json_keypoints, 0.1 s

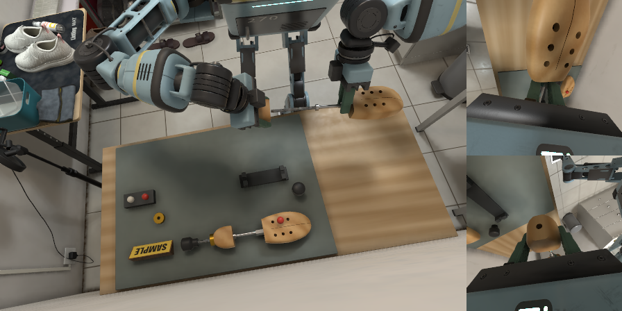R 454 -72 182, -18 50 -85, -98 0 20, 54. L 455 120 182, 43 0 -90, 90 0 43, 15. Base. Camera 793 -101 787, -35 -8 -93, 4 99 -10
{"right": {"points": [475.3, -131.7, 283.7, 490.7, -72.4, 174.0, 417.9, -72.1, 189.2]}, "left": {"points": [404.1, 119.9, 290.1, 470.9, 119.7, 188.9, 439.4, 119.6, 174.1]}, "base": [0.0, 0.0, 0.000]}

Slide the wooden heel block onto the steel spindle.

{"right": {"points": [475.1, -126.4, 283.5, 485.6, -67.0, 174.9, 422.6, -66.8, 188.0]}, "left": {"points": [403.4, 119.7, 291.0, 463.6, 119.6, 186.8, 445.5, 119.6, 178.2]}, "base": [-0.1, 0.0, 0.000]}
